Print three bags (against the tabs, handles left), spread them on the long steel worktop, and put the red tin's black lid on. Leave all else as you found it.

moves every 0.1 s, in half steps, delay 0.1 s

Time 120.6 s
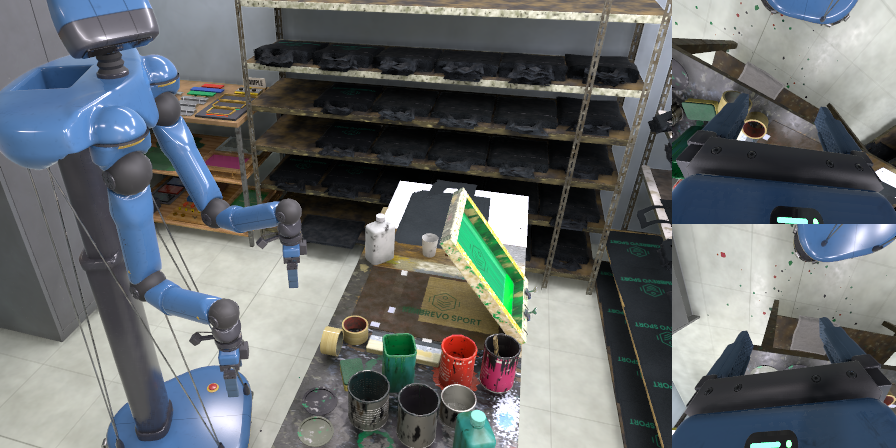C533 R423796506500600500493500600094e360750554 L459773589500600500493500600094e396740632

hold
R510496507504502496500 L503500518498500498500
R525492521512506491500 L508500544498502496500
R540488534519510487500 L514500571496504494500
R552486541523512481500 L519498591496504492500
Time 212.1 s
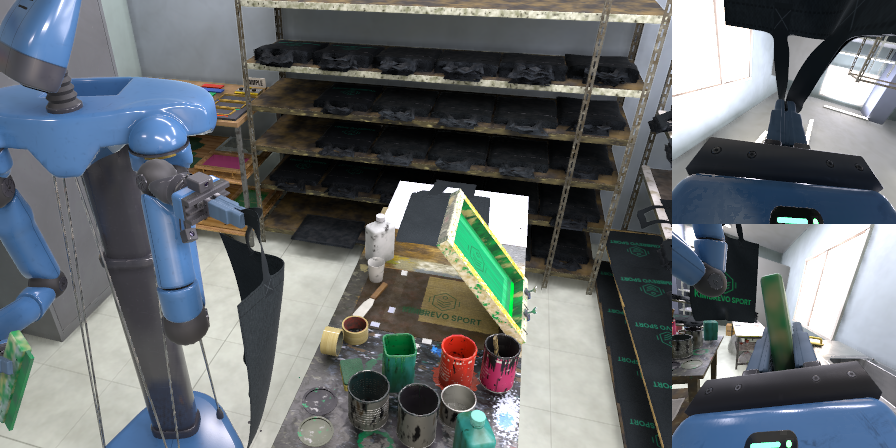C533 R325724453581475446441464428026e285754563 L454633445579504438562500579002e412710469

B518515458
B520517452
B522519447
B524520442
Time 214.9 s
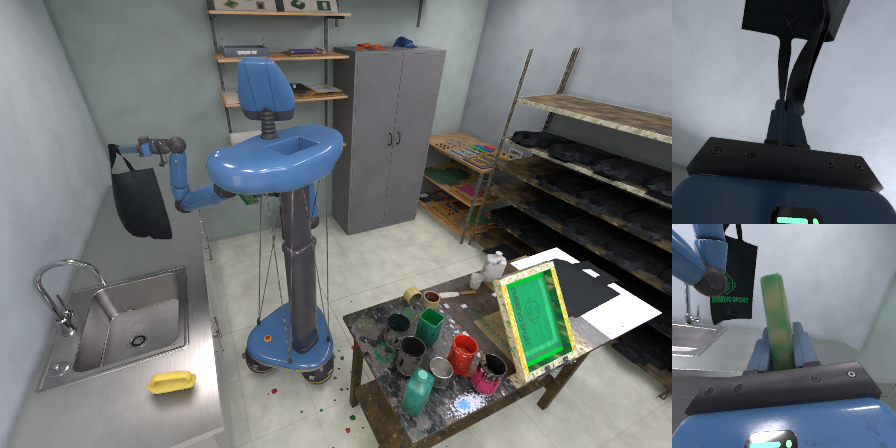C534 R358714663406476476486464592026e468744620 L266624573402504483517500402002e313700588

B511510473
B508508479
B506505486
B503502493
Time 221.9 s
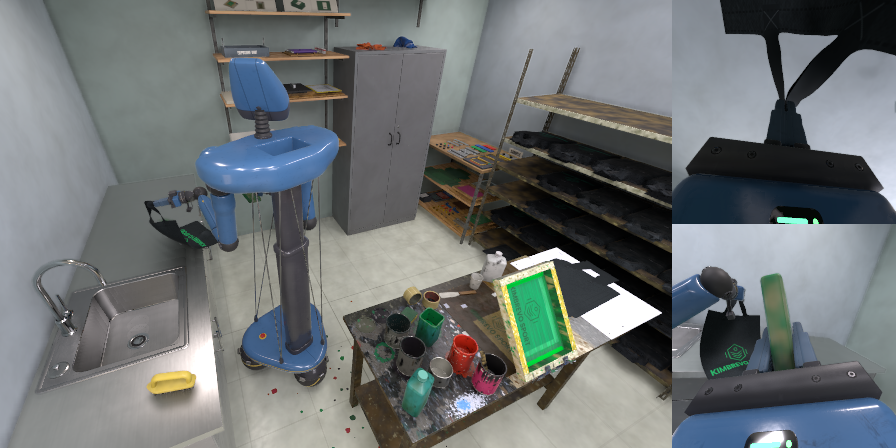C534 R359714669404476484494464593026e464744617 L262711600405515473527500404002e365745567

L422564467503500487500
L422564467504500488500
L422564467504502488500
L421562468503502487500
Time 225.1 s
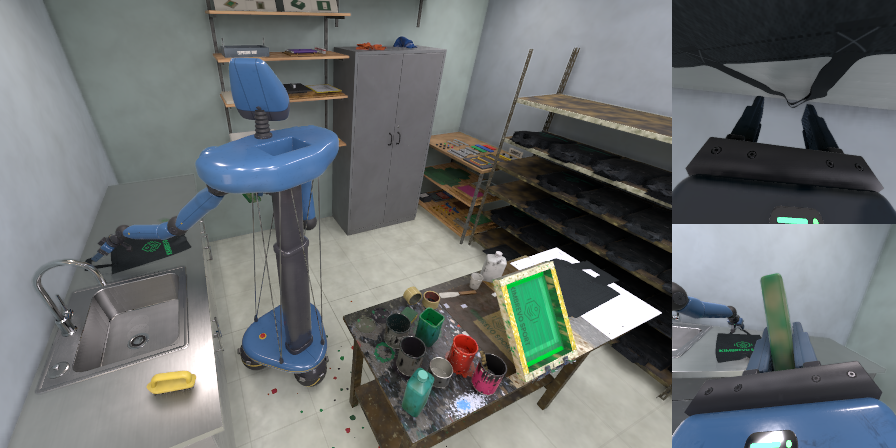C534 R359714669404475484494464593026e464744617 L185772567422562489513500401062e308718565

hold
R504502508504502495500 L507484501
R508508522509504489500 L519458502
R516514535516504482500 L536442506498506499500
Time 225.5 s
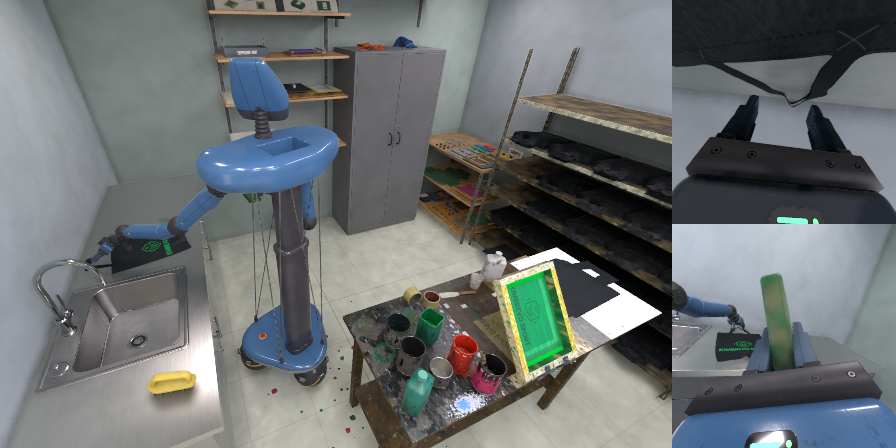C534 R359715670404477484494463593026e463744617 L185770567422561489513500401068e309719565

R521520547520506478500 L551434512494514498500
R524522554523508474500 L560448517488522499500
R524522554524508473500 L561472520486528499500
R522522556524506473500 L558490520486532499500
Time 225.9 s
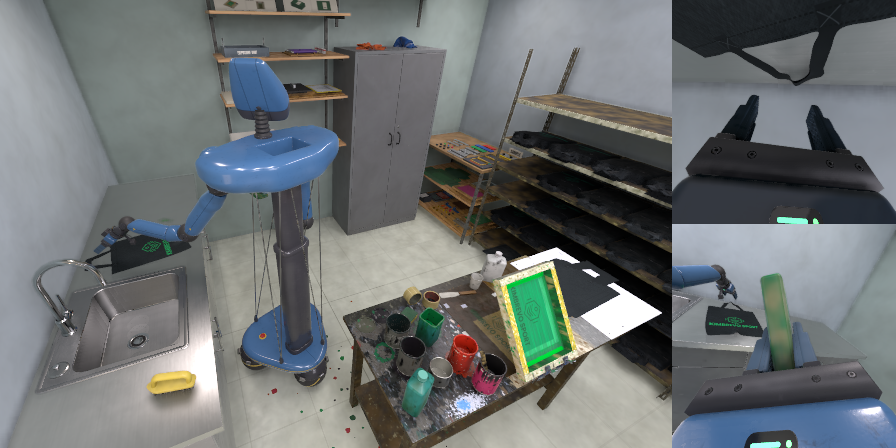C534 R364719680401495487491451587026e458745620 L195758570422562494503495400068e320729564

R522524556522508472500 L555496520484534498500
R522524556522508472500 L555496520484534498500
R525522555524508473500 L558494520484534498500
R525522555524508473500 L558494520484534498500
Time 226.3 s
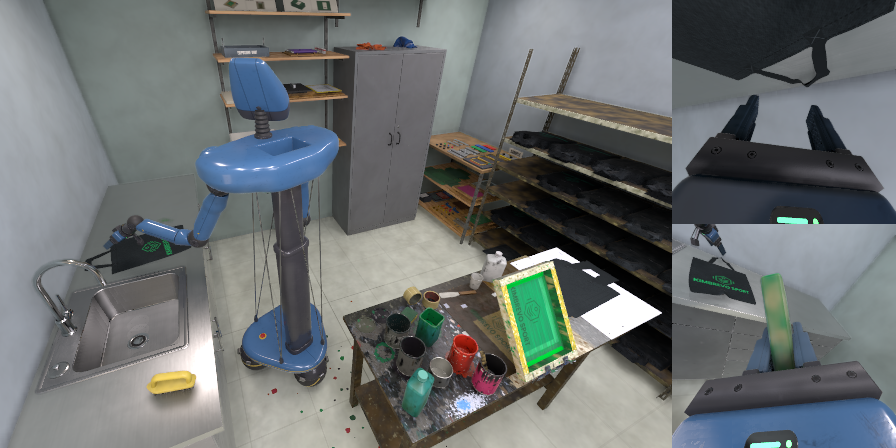C534 R369724692402518493484439578026e453746628 L208756574423563507478484404068e331736562

R525520555524508473500 L558494520484534498500
R523518551521506476500 L558494520484532498500
R519516540516504480500 L558494520485532496500
R512510524510504487500 L558494520485534496500
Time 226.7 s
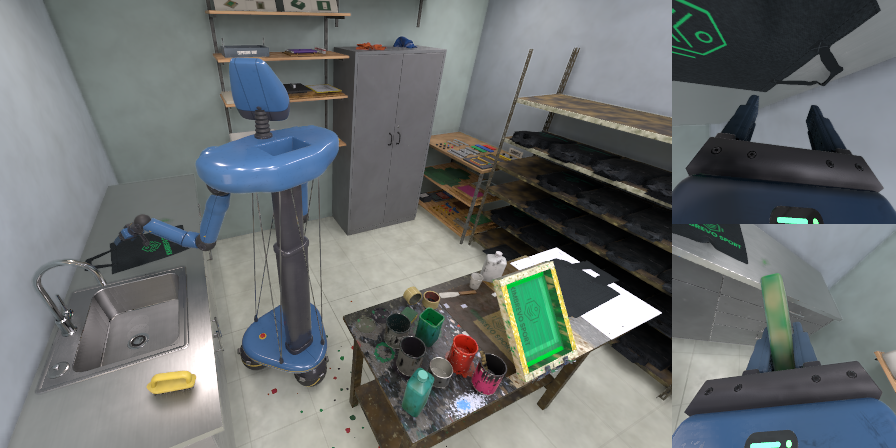C534 R374729704407537504475431568026e450746636 L221754579427566518454473415068e340740561

L558494517484534498500
R501498498501500498500 L560496517484532498500
R501498498 L559496518484532498500
L558494520485534496500
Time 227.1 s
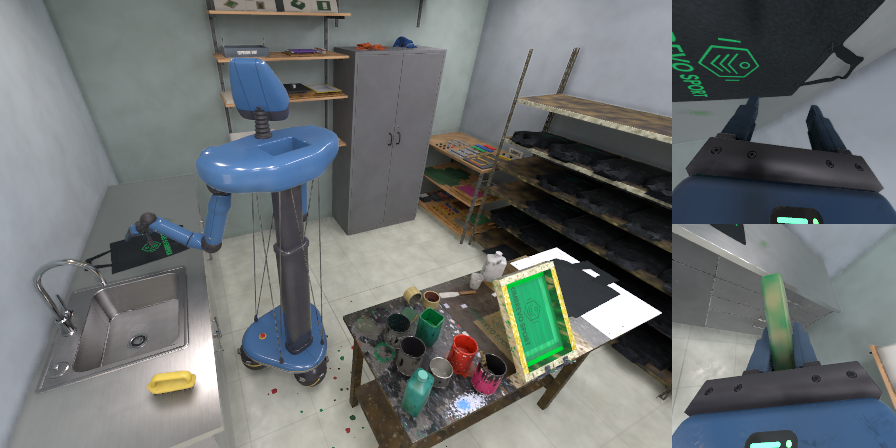C534 R376731708410543507472430565026e450746638 L235753583434570528434464434068e347742560

L561494520485534496500
L561494520484532498500
L559496518484532498500
L559494518485534496500
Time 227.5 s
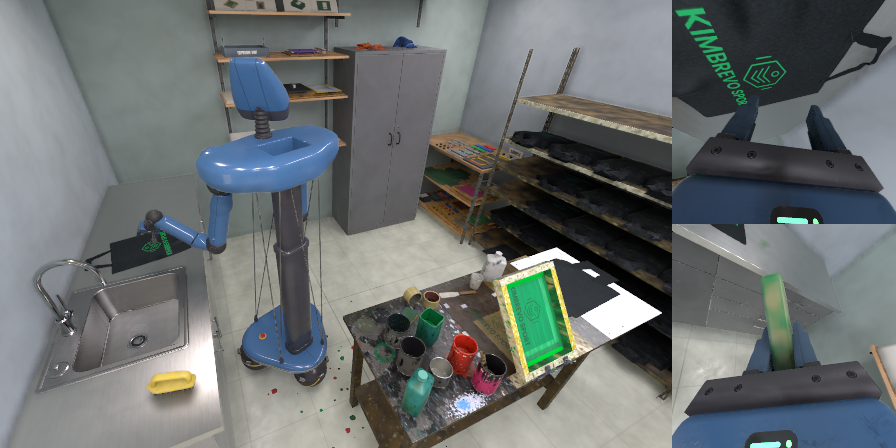C534 R376731708410543507471430565026e450746638 L248752588444575534419459457068e352744560

L560494517485534496500
L560494517484534498500
L560496517484534498500
L555496515485530496500
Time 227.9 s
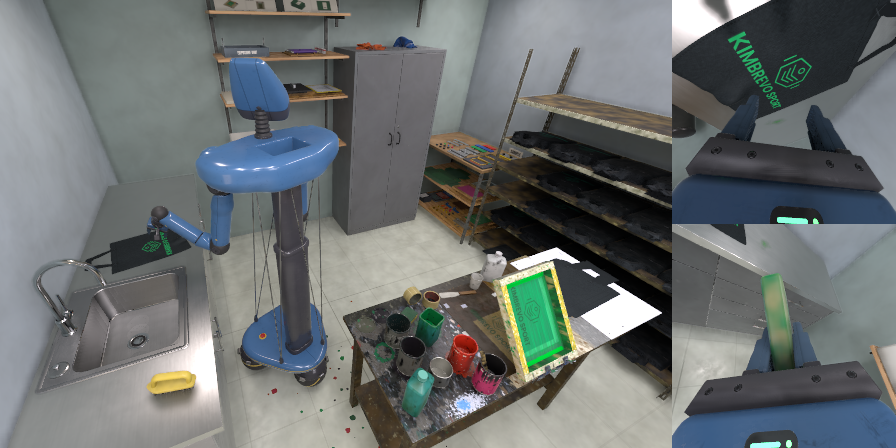C534 R376731708410543507471430565026e450746638 L262751592455581538411457485068e356745560

L543496513490522497500
L527496508494514498500
L512498501
L501500498498502499500
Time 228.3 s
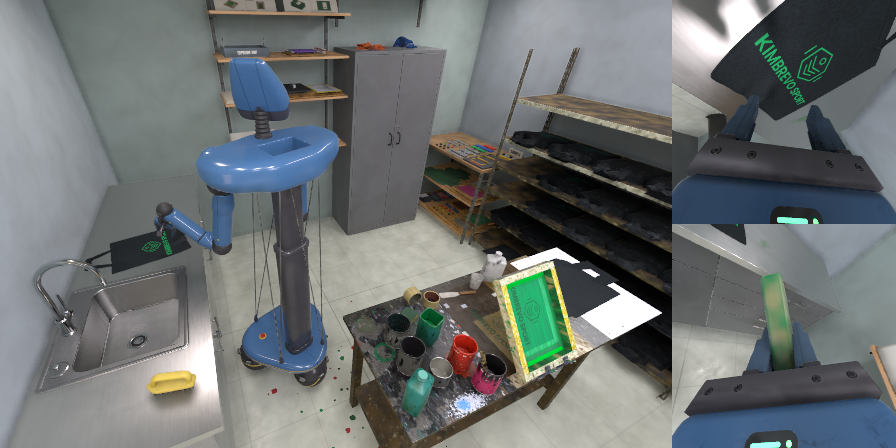C534 R376731708410543506471430565026e450746638 L271750595463585538409458505068e358745560

hold
L500500500500500500500
hold
hold
hold
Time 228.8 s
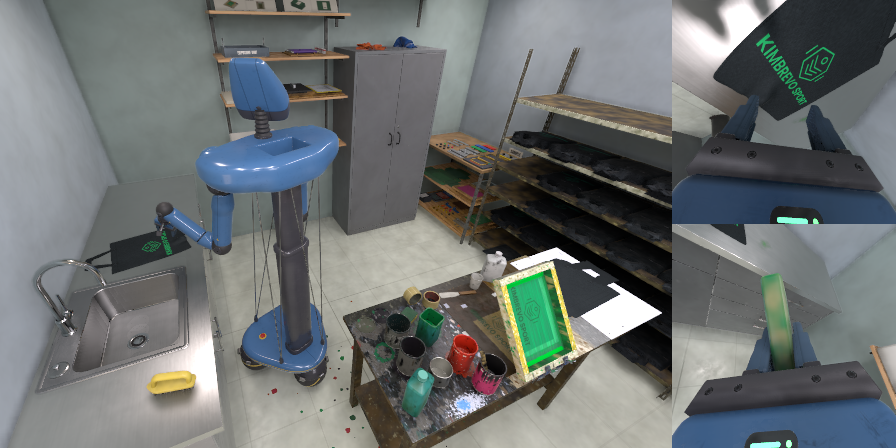C534 R376731708410543506471430565026e450746638 L272750595463585538409458506068e358745560

hold
R501498498 L501500498
hold
R501498498
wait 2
B499499501
B498498506
B495496512
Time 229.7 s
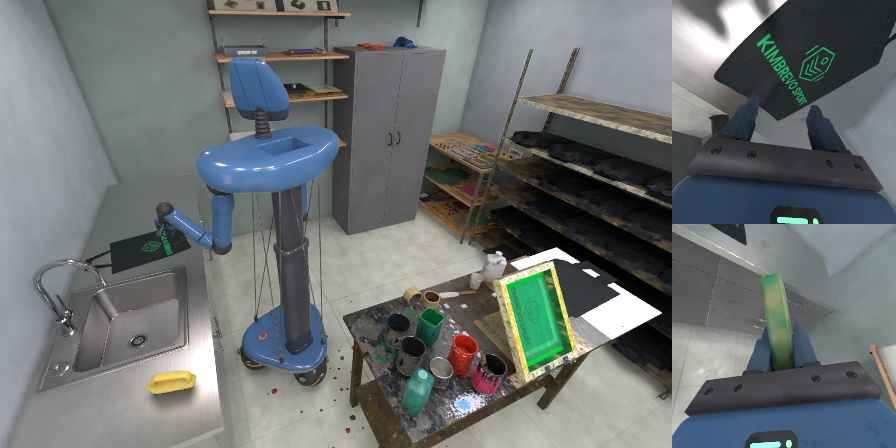C534 R376731707410543506471430565026e450746638 L272750594463585538409458506068e359745560

B492494518
B490492524
B488490531
B486488536
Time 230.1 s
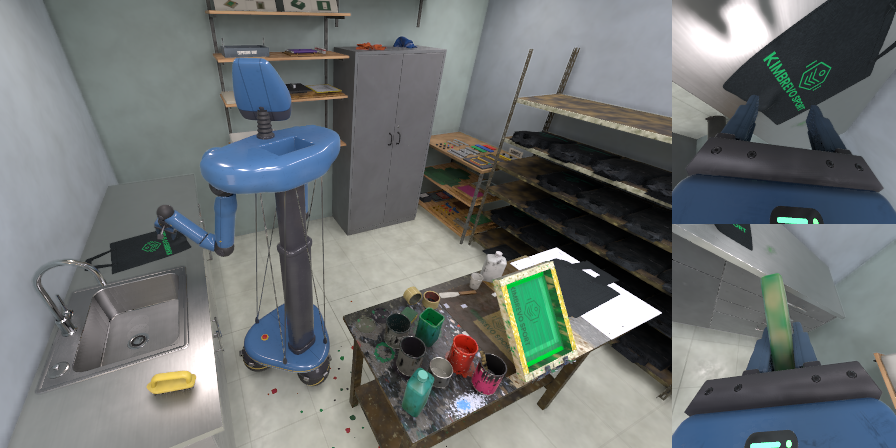C534 R373731704410543502468430563026e451746639 L275750586462585536409458501068e364745556

L503498500 B483486542
B481484547
B480483552
B478481557
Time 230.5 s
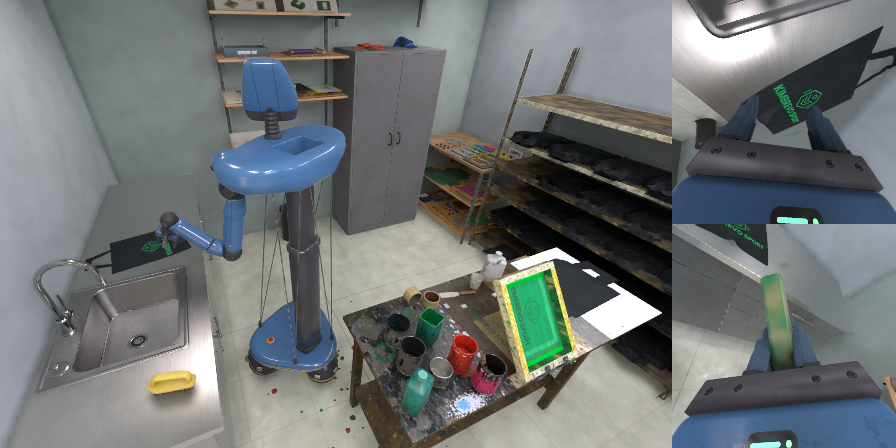C534 R367731695410543490460430559026e452746640 L285750565457585531410458489068e377745548

B476479561
B475477565
B474476569
B473475573
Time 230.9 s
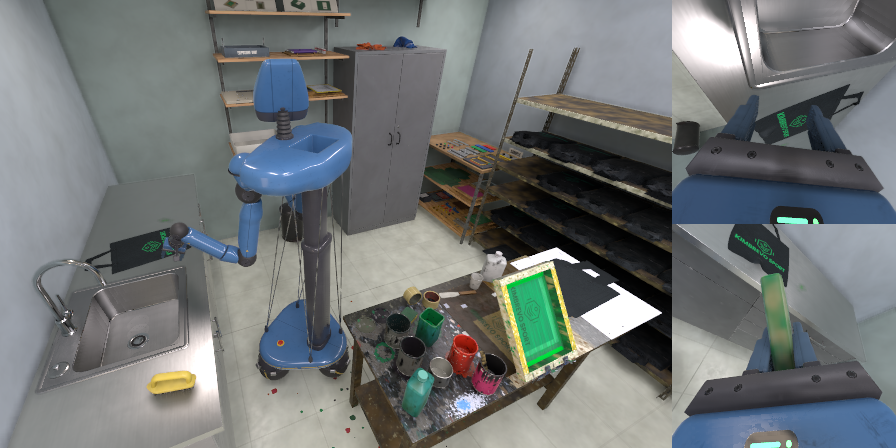C534 R361731681414543473450430550026e455746644 L305750538452585522413458472068e398745538

B471475575
B470474577
B470473579
B469471582
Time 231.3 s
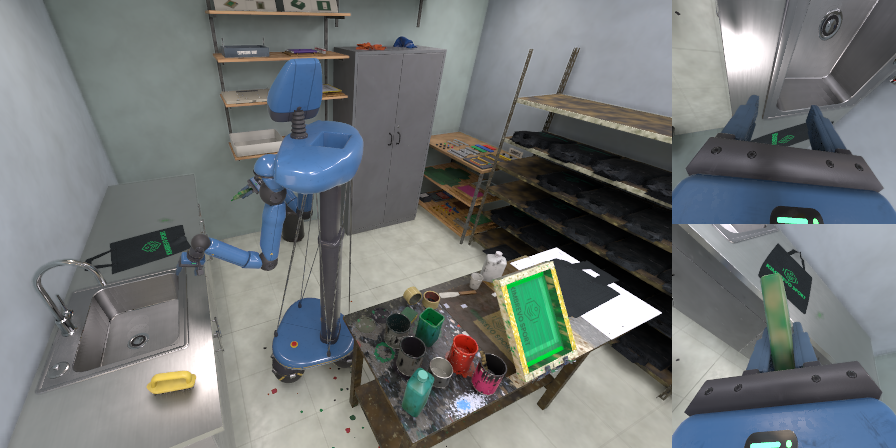C534 R356731663422543454439430537026e456746648 L335750511448585511422458453068e425745532

B469471583
B469471583
B469472582
B468472582
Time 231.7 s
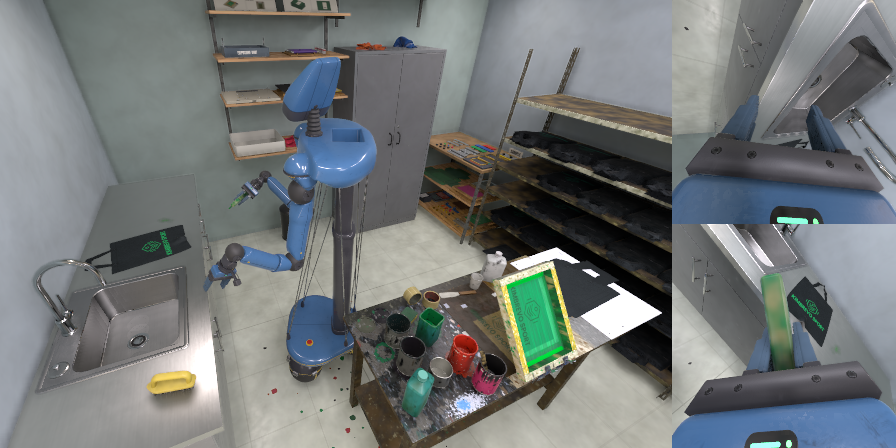C534 R356731642436543436432430521026e457746653 L375750490447585497437458435068e457745533

B469472582
B469472581
B470473578
B471474576
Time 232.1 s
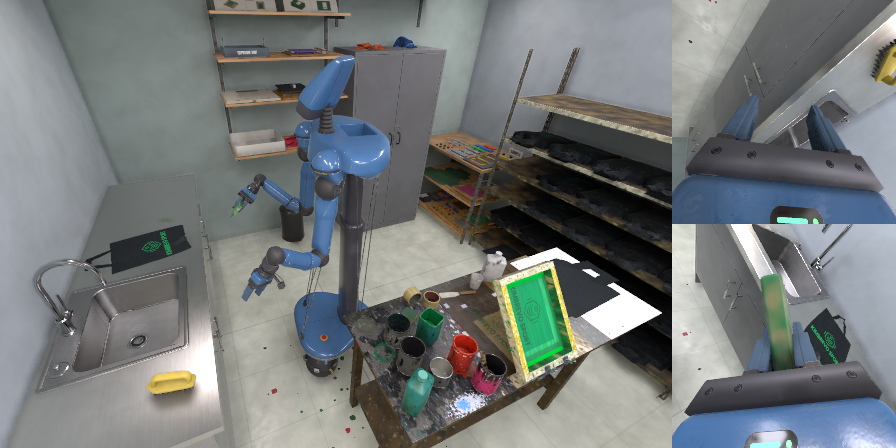C534 R362731622455543422429430503026e457746658 L418750479450585484455458421068e486745542

B472474574
B473475571
B475477566
B476479563
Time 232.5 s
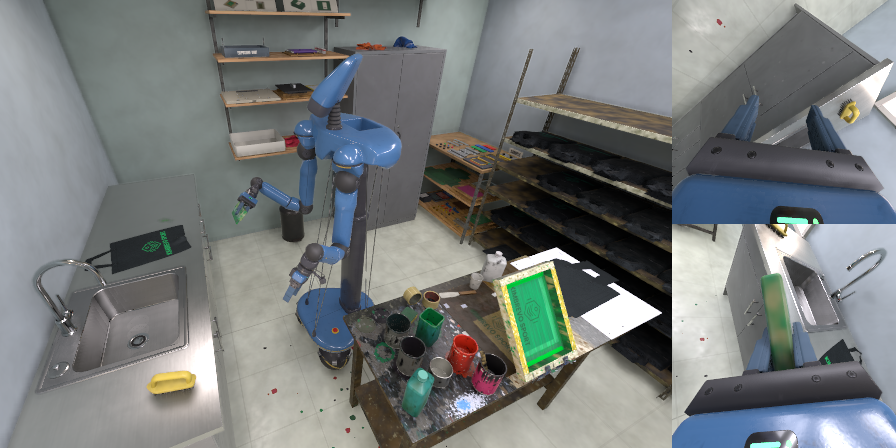C534 R371731606474543413430430486026e455746663 L459750480455585473474458413068e511745557

B477481559
B479482554
B481484549
B483485544
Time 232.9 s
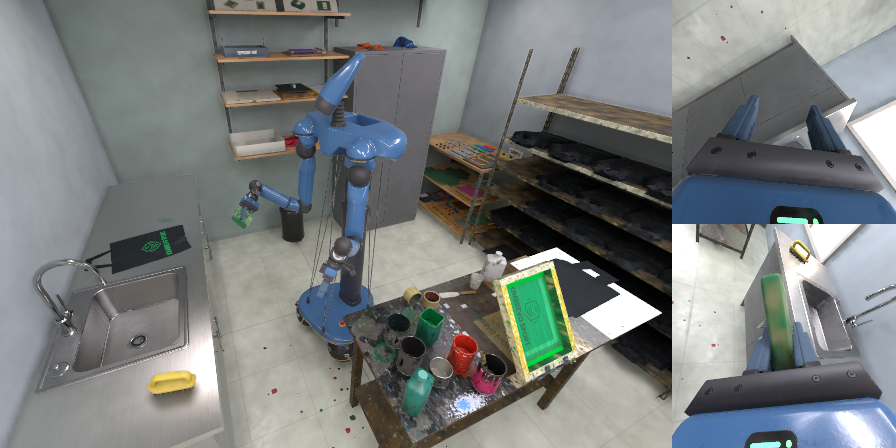C534 R381731595490543410434430474026e453746666 L490750487461585465491458410068e527745572

B485487539
B487489533
B489492527
B491494521
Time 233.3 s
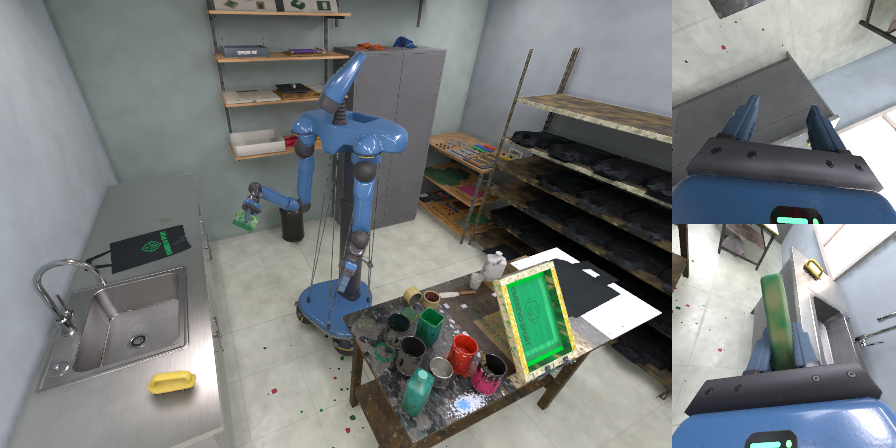C534 R388731588501543410438430466026e451746667 L510750494465585460502458409068e537745583

R501498498 B494495515
B497497509
B499500504
B500504506
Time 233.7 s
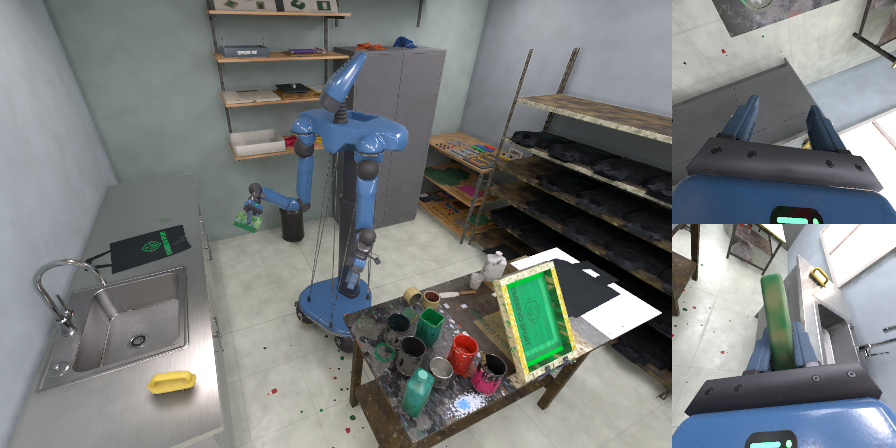C534 R392730586506543410439430463026e451746668 L518750498467585458507458409068e540745588

B499510514
B498516524
B497522533
B497528541
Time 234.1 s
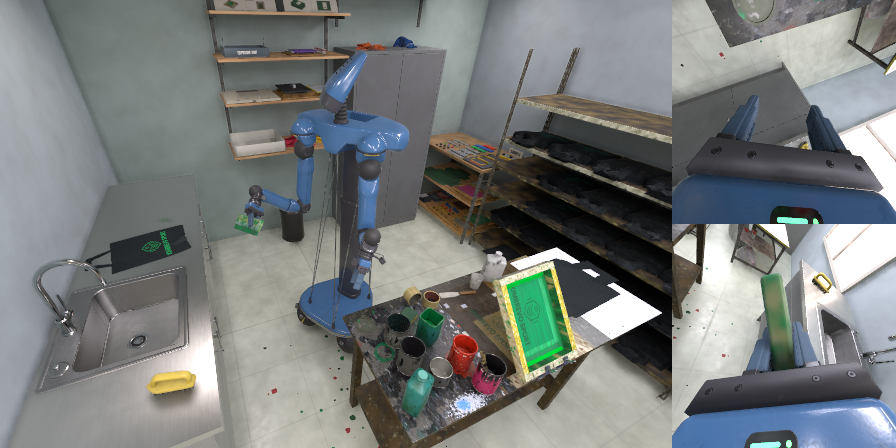C534 R397731579510542410441430460026e453746663 L527750497470585457510458410068e546745587

B496533549
B496537556
B495540562
B494544567
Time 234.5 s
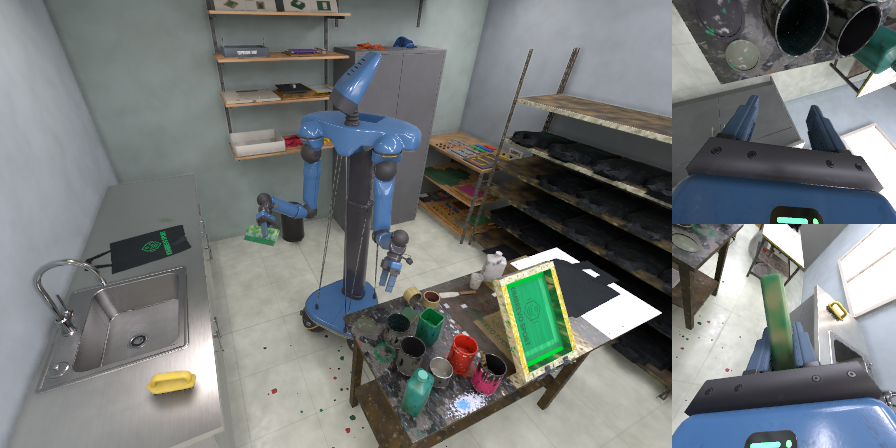C534 R423731555523543413448430452026e465746648 L563750493476585453524458412068e568745586

B493547572
B493549576
B493550578
B493552578
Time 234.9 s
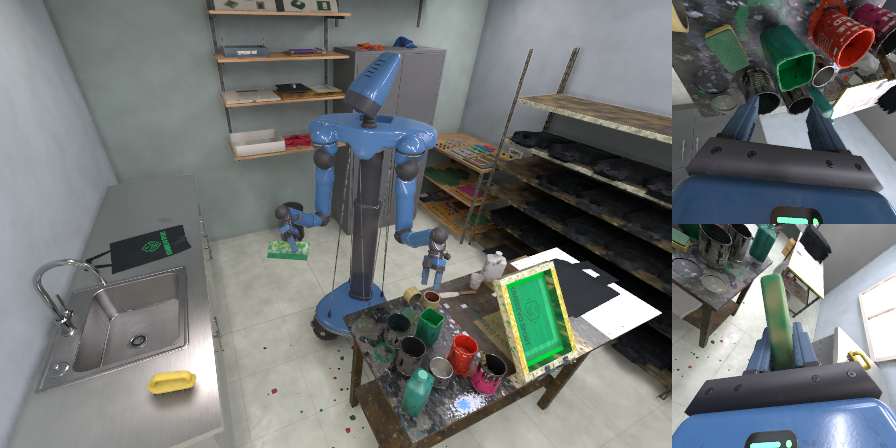C534 R465731528542543420459430442026e485746628 L615750499487585449543458420068e599745590

B493552578
B493551578
B493549577
B493547573
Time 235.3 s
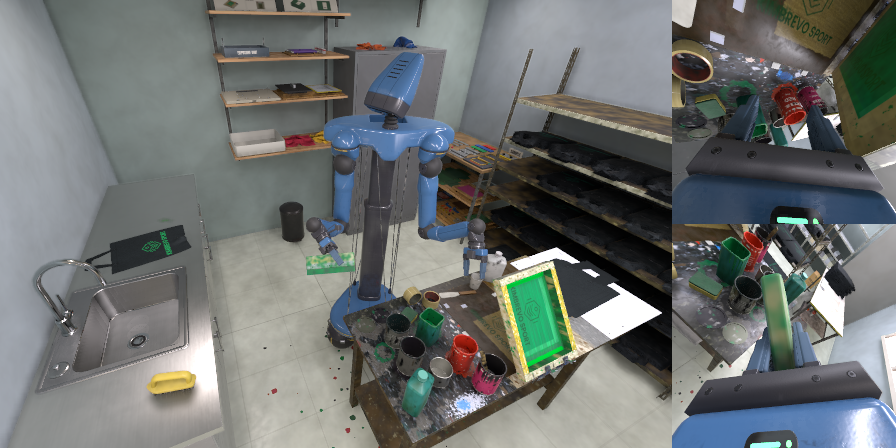C534 R517731510560543432475430433026e513746611 L671750518499585447561459432068e633745603

B493545568
B494541563
B496537557
B497533551
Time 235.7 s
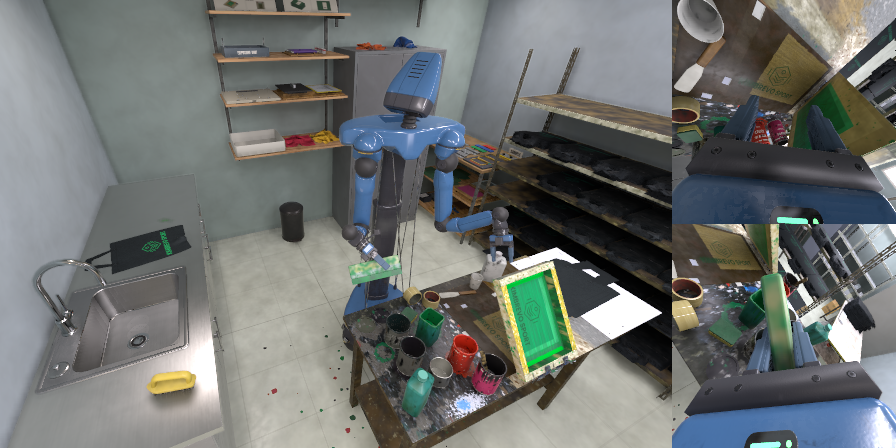C534 R566731505573543447490430430026e540746603 L714750546511585448574459447068e658745621

B497528543
B498523535
B499517527
B499511518
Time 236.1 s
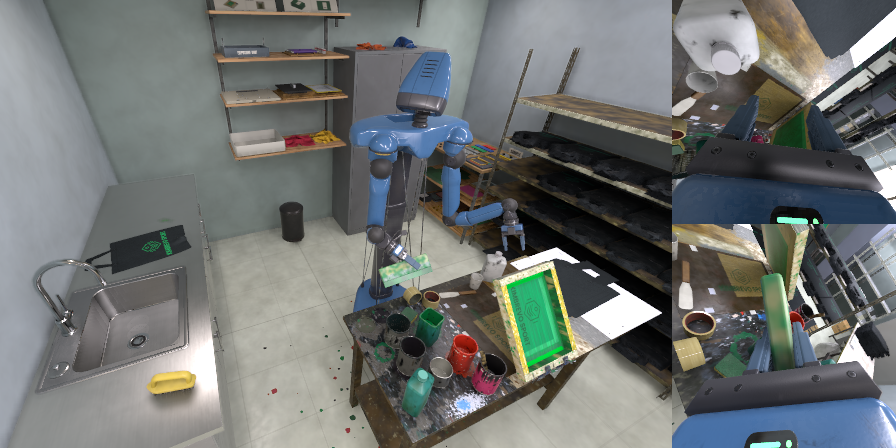C534 R597731508580543457500430429026e558746601 L738750568518585450581459458068e673745635

B499505508
hold
hold
hold
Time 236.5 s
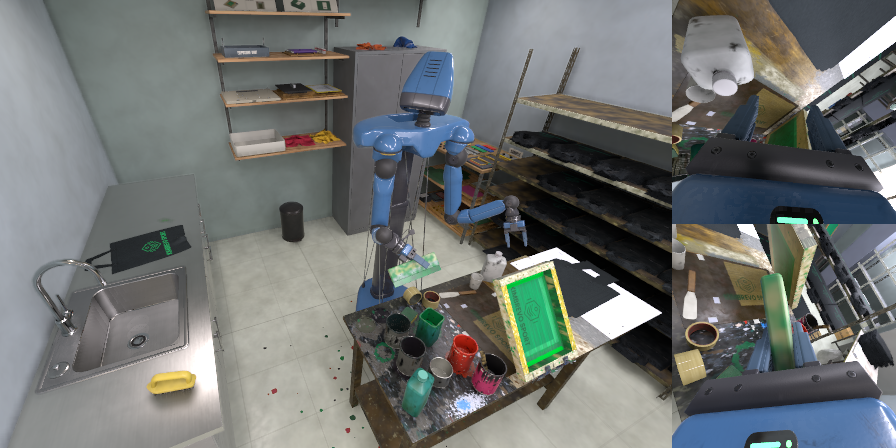C534 R604730509581543460502430429026e562746601 L743750575519585451582458460068e676745638

hold
R503498502499500502500
hold
hold
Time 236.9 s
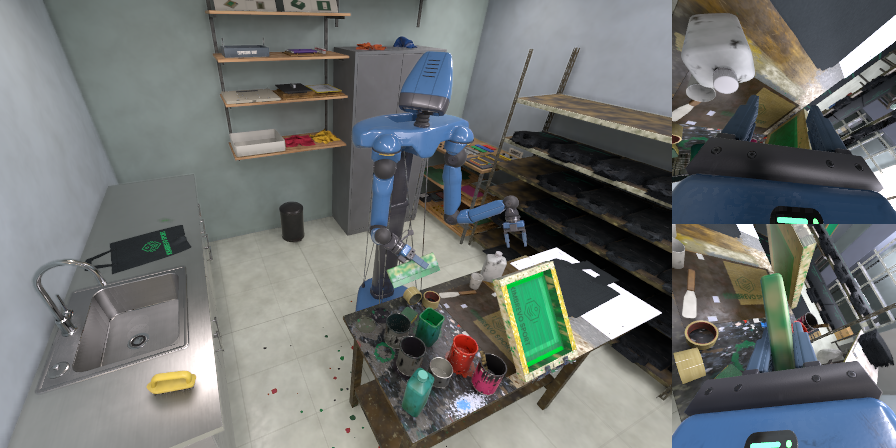C534 R604731509581543460502430429026e562746601 L743750574519585451582458460068e675745638

hold
hold
B501500500
B505502501
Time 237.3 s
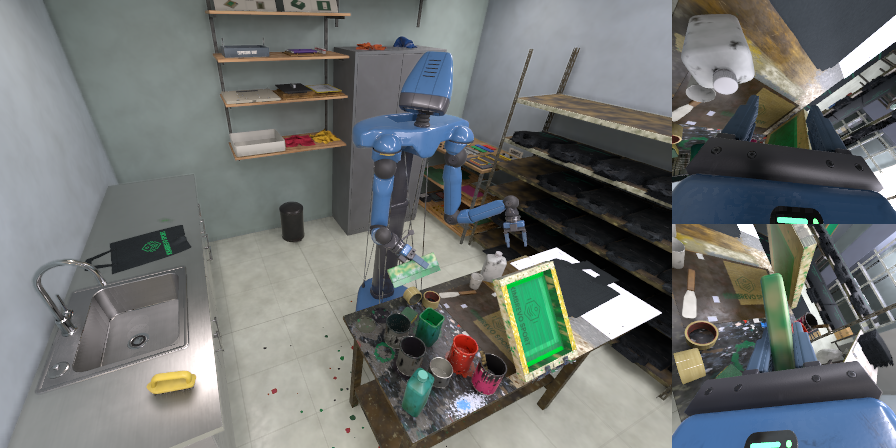C534 R604731509581543460502429429026e562746601 L743750574519585451582458460068e676745638

B513506502
B521510502
B527512503
B531514504
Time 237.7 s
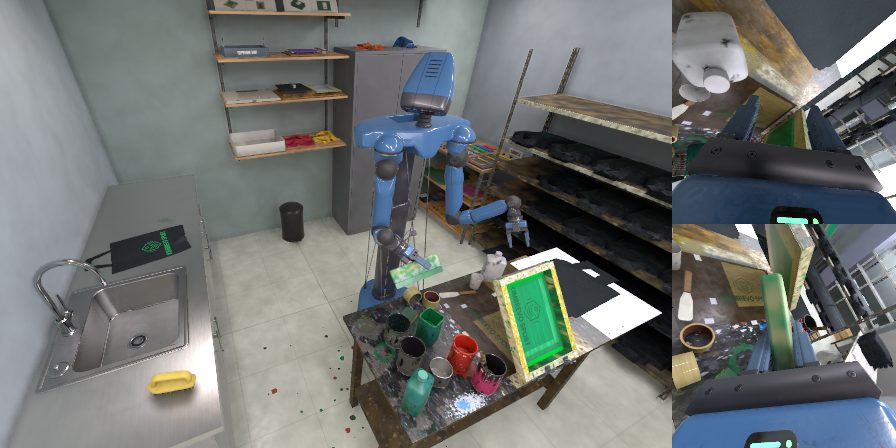C534 R607730506581542460502429429026e566746597 L746749572520585451582458461068e680745635

B534515504
B533514504
B531513504
B527512503
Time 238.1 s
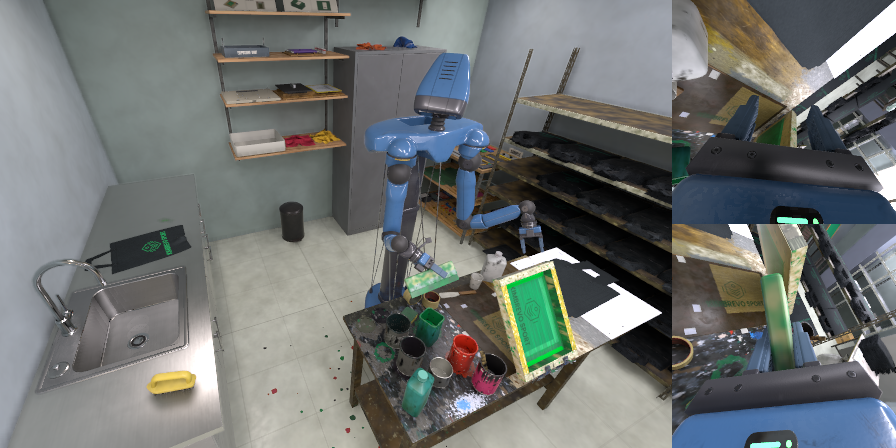C534 R622731493582543461503430429026e578746585 L760750561520585451583459462068e691745624

B522510502
B515507502
B508503501
hold
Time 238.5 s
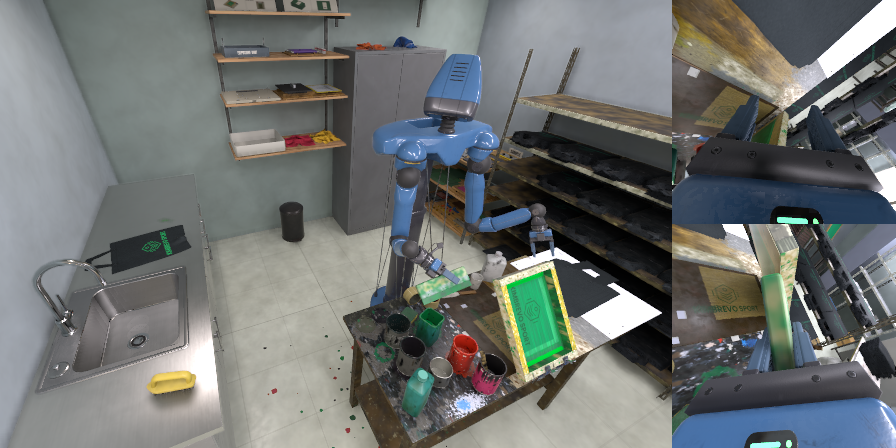C534 R631731486582543462504430429026e586746577 L768750554520585452583459462068e699745617

hold
hold
hold
hold
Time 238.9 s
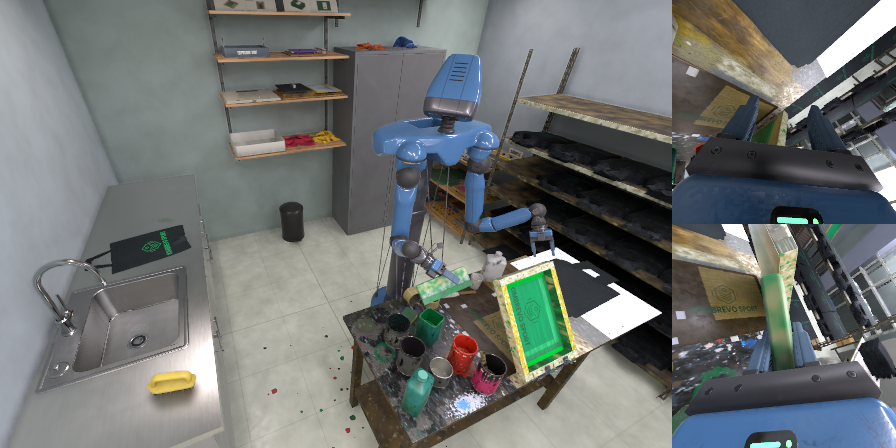C534 R630731486582543462504429429026e586746577 L768750555521585451583458462068e699745617

L504506498
L506518499507508501500
L506530502514516501500
L509544502517520501500
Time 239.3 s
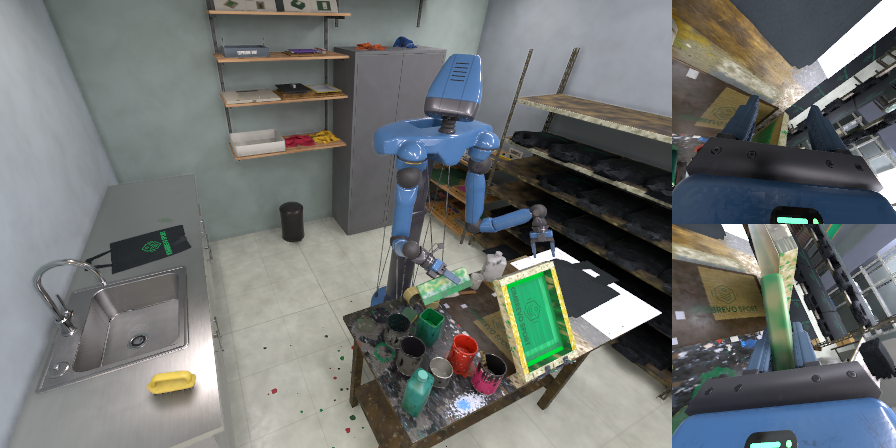C534 R631731485582543462504430429026e587746577 L769752554519586453582459459068e700745617

L512554501522524502500
L514560501524526501500
L516560500524526501500
L514560501523526503500
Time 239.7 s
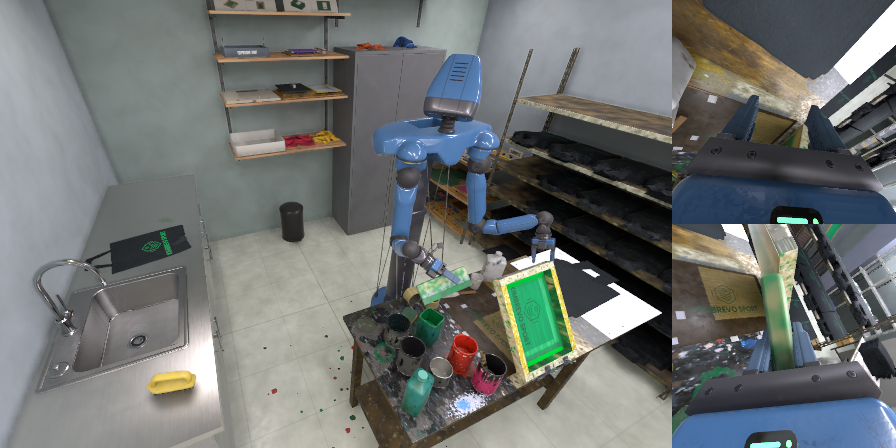C534 R631731486582543462504429429026e587746577 L771763555511593465573468440068e704744614

L514558501523528503500
L513558503523528500500
L513556503523526500500
L516558502524526501500
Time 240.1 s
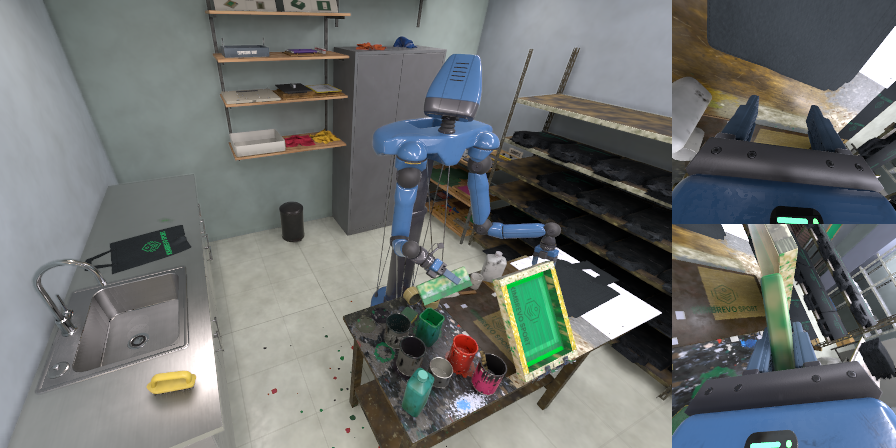C534 R631731486582543462504429429026e587746577 L774777555503598480559482421068e709742609

L516556502523524500500
L513546503517520501500
L509532502514516501500
L504514501
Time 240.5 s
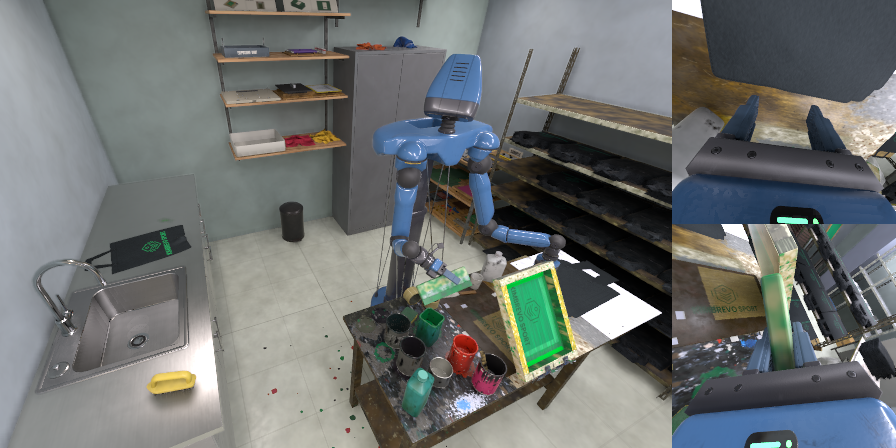C534 R631731486582543462504429429026e587746577 L778789555500600497543497410068e714740604

hold
L500500500500500500500
L500500500
hold
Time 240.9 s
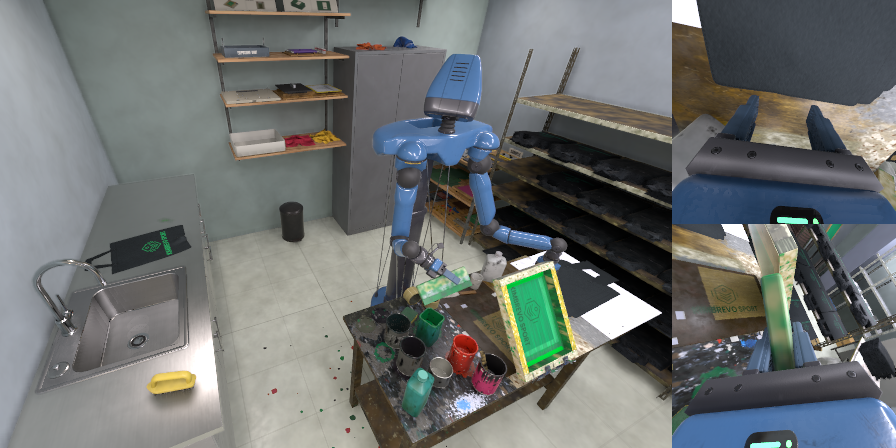C534 R631731486582543462504429429026e587746577 L778791555500600501540501408068e715739603

hold
L496520502
L492544501498500499500
L488564499498498499500
